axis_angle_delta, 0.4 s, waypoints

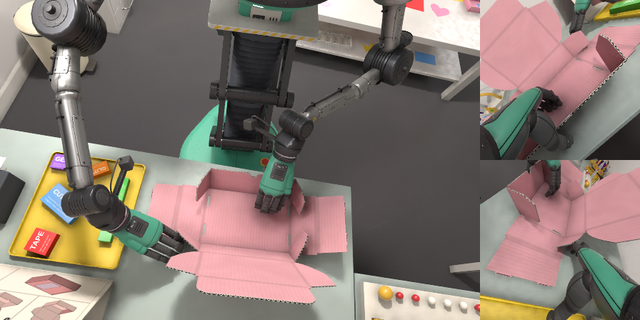R 547 -231 784, -4 -15 -99, 28 95 -16, 96, tips 15 -36 106, 21 130 107, 4 130 108, -13 130 104, -31 125 83. L 417 50 776, 3 1 -100, -97 23 -3, 62, tips 15 -8 124, 21 -85 125, 4 -85 125, -13 -86 122, -28 -88 109. Base. Camera 680 -75 1524, -43 7 -90, -6 99 10

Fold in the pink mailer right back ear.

right position: -5.6 2.1 -0.2; rotation: 0.71 -0.22 -0.67 6.4; thumb: 0.0 0.0 0.0; index: 0.0 0.0 -0.1; middle: 0.0 0.0 0.0; ring: 0.1 0.0 0.0; little: 0.0 0.0 0.0
left position: -0.3 0.0 -0.7; rotation: 0.20 0.98 -0.02 1.4; gripper: 6.3; thumb: 0.0 0.1 0.0; index: 0.0 0.0 0.0; middle: 0.0 -0.2 0.2; ring: 0.0 0.0 0.0; little: 0.0 0.0 -0.1
base: 0.0 0.0 0.0
